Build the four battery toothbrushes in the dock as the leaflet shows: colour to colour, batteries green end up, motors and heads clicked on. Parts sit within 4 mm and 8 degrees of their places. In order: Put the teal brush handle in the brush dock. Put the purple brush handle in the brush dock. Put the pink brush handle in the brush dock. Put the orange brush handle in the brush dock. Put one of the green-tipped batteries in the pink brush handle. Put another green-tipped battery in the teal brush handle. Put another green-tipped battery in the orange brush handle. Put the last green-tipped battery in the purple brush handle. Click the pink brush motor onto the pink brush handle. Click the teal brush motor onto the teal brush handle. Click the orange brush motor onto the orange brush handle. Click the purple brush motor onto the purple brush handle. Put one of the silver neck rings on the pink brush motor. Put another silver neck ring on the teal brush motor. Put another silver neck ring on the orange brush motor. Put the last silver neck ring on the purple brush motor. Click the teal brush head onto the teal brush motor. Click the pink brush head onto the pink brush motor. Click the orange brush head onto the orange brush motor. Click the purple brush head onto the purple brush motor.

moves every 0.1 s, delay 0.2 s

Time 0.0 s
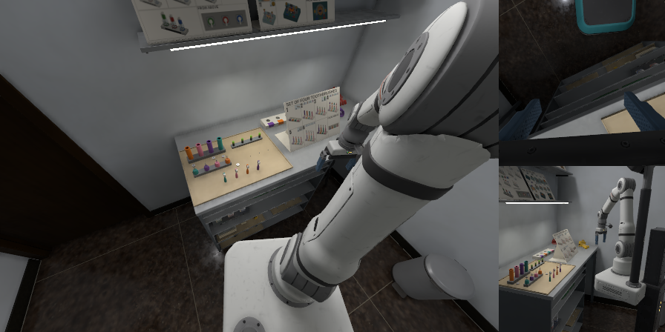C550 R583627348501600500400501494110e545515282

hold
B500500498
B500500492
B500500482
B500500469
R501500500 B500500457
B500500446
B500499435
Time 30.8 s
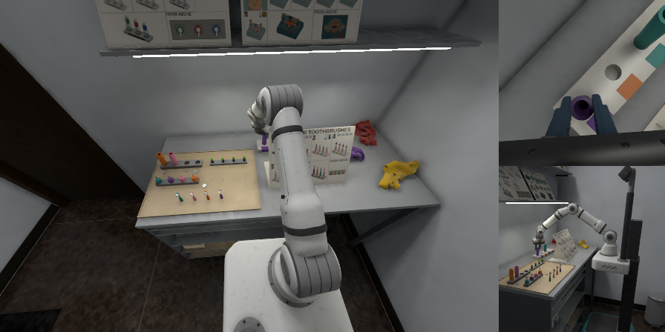C550 R527666445527590534578500437026e522560350

hold
R500500500
hold
hold
hold
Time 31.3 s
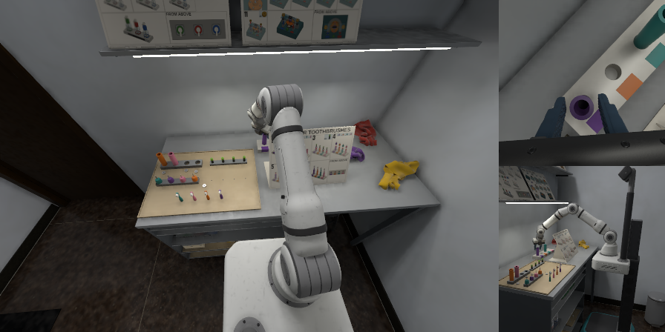C550 R527666445527590534578500437046e522560350

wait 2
R500488500
R499477499
R493470497500499500500
R485470495500496500500
R471480492500492500500
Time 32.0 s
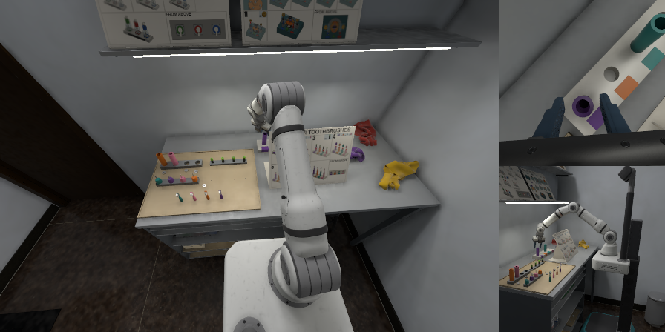C550 R526658445527590534578500438046e522556347

R458492487500489500500
R451499485500487500500
R449500485500487500500
R449501485500486500500
R448501485500486500500
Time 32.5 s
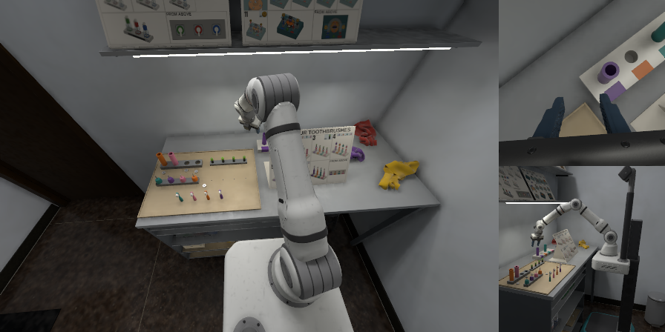C550 R504653438520590539589500455046e514550340

R448501484499486500500
R448501484499486500500
R449501484500486500500
R449501484500486501500
R448501484500486501500
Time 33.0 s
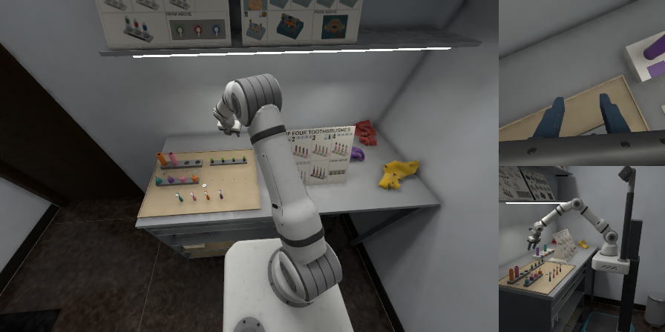C550 R475653430510590543598499480046e503549335

R448501484500486500500
R448501484500486500500
R448501484500486501500
R449501484500487501500
R449501484500487500500
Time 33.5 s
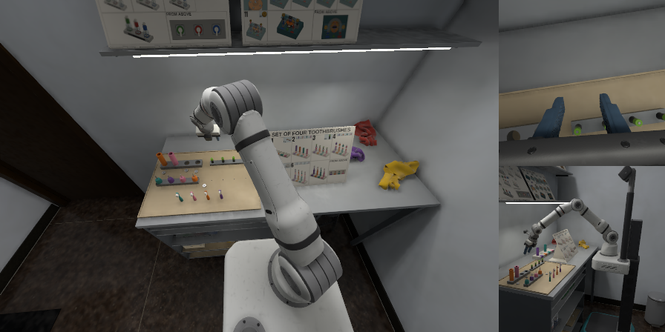C550 R447654422498590544600500506046e492551331

R448501483500487500500
R448501483500487501500
R449501484500487501500
R449501484500487500500
R450501484500487500500
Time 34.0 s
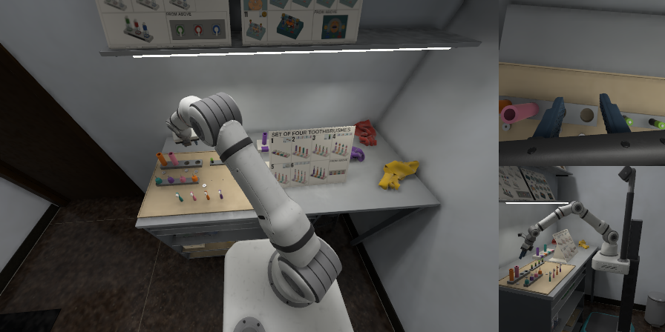C550 R419654413487590542595500530046e480557327

R453501484500488501500
R464500488500491501500
R476500492500494500500
R488500496
R496500499
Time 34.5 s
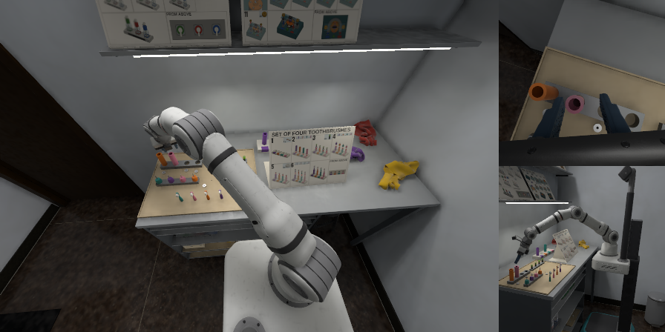C550 R397655406480590539588499547046e471566325

hold
hold
R501508500
R501516500
R500521500
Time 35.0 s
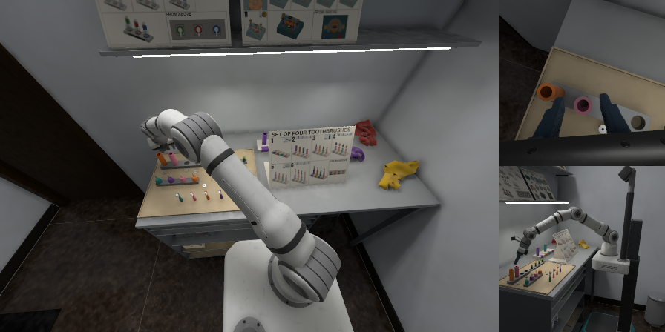C550 R396656406479590539588499548046e470567325

R500521500
R500516500
R500511500
R500505500
hold
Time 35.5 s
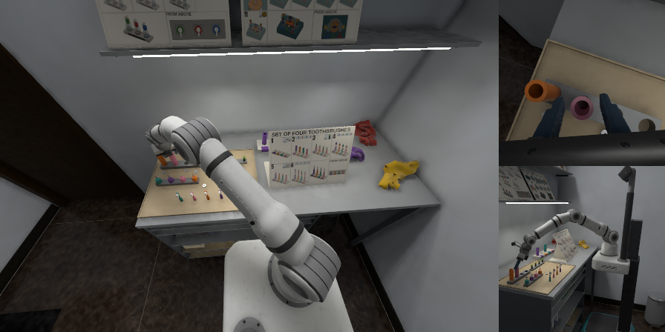C550 R396666406479590539588499548046e469571327

hold
R500500500500500500460
R500500500500500500460
R501500499500500500460
R501499499500500500461
R500499500
